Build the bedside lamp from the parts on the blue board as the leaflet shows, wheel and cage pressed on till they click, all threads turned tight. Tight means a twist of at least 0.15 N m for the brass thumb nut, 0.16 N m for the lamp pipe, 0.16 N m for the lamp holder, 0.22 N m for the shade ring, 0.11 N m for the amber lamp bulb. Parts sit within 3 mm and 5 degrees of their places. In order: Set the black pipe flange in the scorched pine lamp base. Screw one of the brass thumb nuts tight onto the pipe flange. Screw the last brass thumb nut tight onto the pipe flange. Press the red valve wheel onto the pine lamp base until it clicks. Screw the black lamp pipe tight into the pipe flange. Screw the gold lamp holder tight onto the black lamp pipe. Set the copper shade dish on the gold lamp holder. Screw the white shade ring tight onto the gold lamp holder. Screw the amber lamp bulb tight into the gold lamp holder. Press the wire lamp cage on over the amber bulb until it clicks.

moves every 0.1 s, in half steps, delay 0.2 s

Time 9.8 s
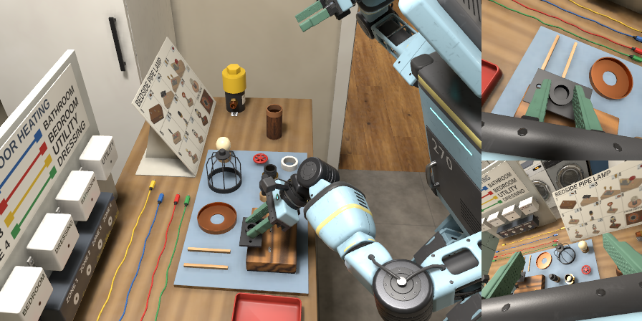C540 R534624531414550489500521598110e599648592 L502707432429570495491498600031e566675362

L513524502
L503514500
hold
hold
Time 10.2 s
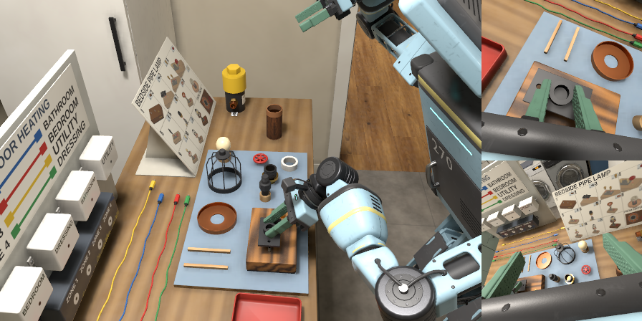C540 R533624531414550489500521598110e599648592 L508711433429571494490499600031e567678362

L502506499
L502512499
L503510500
hold
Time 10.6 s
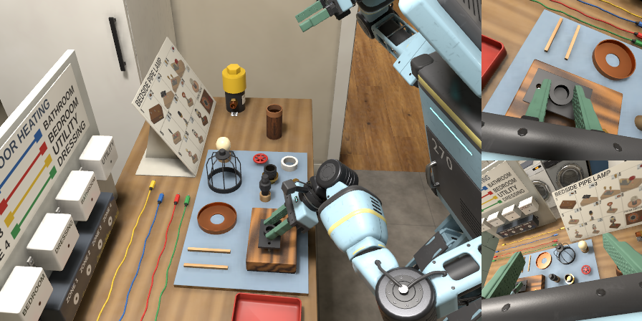C540 R533624531414550489500521598110e599648592 L509712433429571494490499600031e567678362

hold
L500498500
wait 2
L499500498
L500504500
L500510500
